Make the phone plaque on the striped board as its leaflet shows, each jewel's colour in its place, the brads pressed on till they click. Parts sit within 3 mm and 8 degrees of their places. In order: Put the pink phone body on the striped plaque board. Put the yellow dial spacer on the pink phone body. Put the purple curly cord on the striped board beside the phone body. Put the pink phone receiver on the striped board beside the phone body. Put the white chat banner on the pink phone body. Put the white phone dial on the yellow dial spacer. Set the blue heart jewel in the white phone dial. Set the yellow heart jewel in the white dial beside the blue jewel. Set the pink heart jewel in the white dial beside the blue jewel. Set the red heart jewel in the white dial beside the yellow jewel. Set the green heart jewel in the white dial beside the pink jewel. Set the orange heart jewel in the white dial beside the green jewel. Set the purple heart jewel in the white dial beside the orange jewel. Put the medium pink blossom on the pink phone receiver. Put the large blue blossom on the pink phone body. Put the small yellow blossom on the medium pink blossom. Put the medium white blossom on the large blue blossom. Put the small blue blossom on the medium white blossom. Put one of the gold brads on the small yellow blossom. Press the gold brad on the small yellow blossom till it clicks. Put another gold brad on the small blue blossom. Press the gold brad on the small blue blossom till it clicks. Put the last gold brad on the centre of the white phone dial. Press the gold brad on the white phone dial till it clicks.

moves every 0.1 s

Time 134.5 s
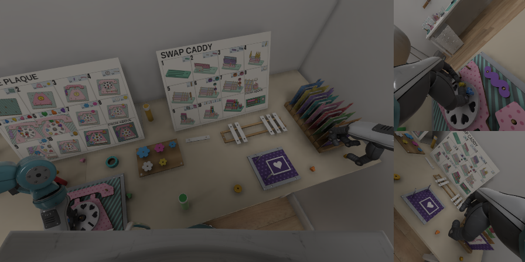C557 R598608304499600500449500586016t517525607i517568608m506544574e628566215 L413646257501600499469501595008t517470606i518439608m507455563e369552248 E500557

Lt500504500
L500498500t500504500
L499493500
L500486504500498499500t500503500i499495499m500501505
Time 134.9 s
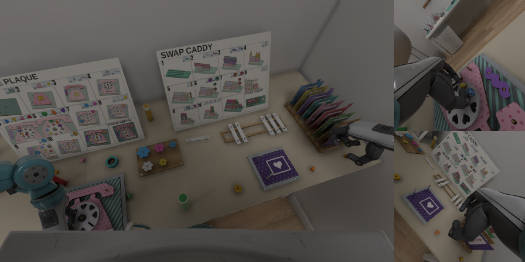C557 R598608304499600500449500586016t517525607i517568608m506544574e628566215 L413645257501600500469501595013t517474606i518437609m507455563e368551247 E500557

L501481512500496499500t500499500m500502507
L501480524499492500500t500499500i500497499m500502507
L501485537499487500500m500500506
L500490546500484500500m500499504
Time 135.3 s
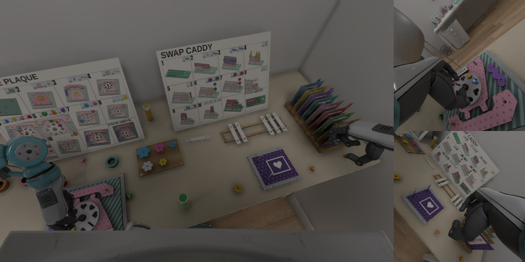C557 R598608304499600500449500586016t517525607i517568608m506544574e628566215 L413637269502600499455502589013t517473606i517433608m507457572e368549248 E500557

L498493550500481500500m500499503
L496495551500480500500
L494497549500479501500
L491498546501477501500
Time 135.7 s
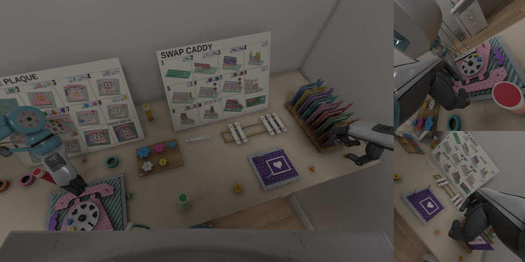C557 R598608304499600500449500586016t517525607i517568608m506544574e628566215 L411634290501600499430501572014t517473606i517433608m507457574e371551256 E500557

L488499544501476501500
L484500541501476500500e505501511
L481502537501475500500e504500509
L479504530500475501500
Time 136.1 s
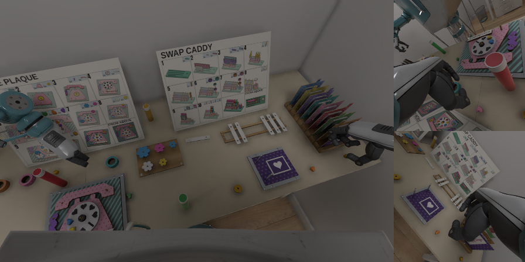C557 R598609304499600500449500586016t517525607i517568608m506544574e628566215 L404635307501600500409501542014t517473606i517433608m507457574e373552261 E500557

L478507522500478501500
L481510515501482501500
L486514509501488500500
L492513504500494500500
